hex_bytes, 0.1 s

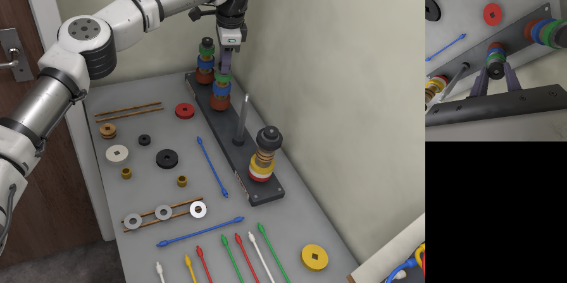R 75 570 796, 0 100 -1, -10 1 99, 31. Base. Camera 1555, 6 74 67, 100 -8 0

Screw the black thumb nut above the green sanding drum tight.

8018008007F47EFA9ACFD800800800
